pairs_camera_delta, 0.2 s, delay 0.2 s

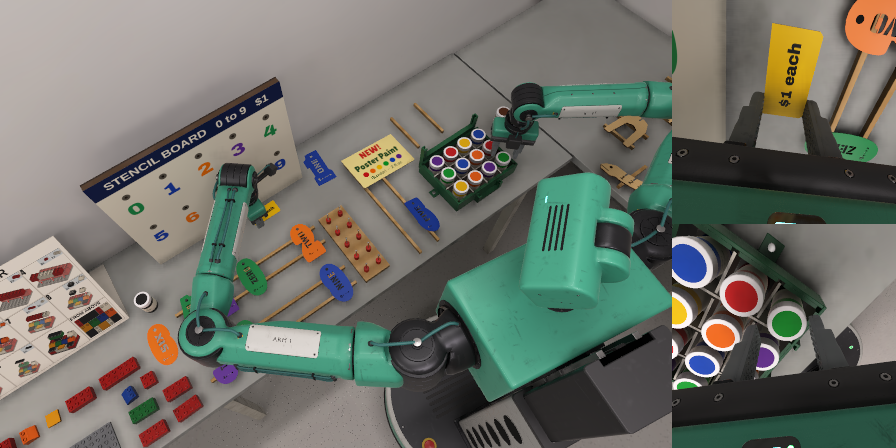R 471 -200 1330, 6 44 90, 98 14 -13, 48. L -219 -18 1295, 4 42 91, 58 73 -37, 39. Base. Camera 1221, -7 -44 -89

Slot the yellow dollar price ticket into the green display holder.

R: position x=-60 y=-37 z=-46 rotation rx=+0.5 ry=+5.9 rz=+11.3 grip=-18 | L: position x=+67 y=-53 z=-16 rotation rx=+14.0 ry=-5.7 rz=+4.5 grip=-10 | base forward=+0 left=+0 turn_left=+0.0
